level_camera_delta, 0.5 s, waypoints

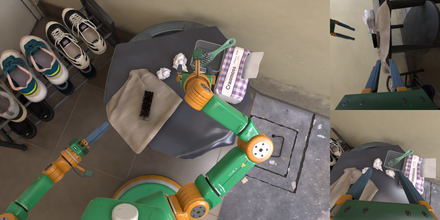R 92 840 323, 5 79 61, 100 0 -8, 77. L -211 1006 169, 68 18 71, -13 98 -14, 24. Camera 1475, 0 98 22, 100 0 0

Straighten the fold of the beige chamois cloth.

R500500500501501500500 L508498508500498500500
